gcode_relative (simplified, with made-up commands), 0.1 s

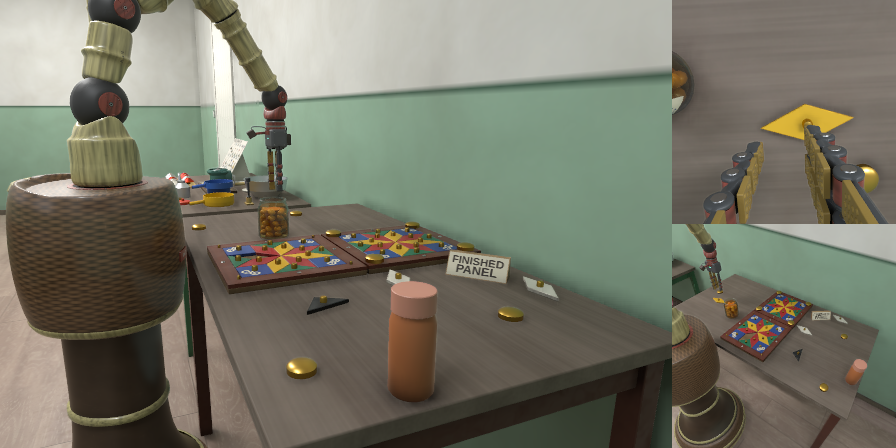R 425 377 136, 0 -1 -100, -32 95 -1, 36. Base. Camera 524 -1207 371, 6 97 -23, 100 -6 0

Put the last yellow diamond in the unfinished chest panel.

G91 G1 X-1.1 Y6.6 Z-19.0
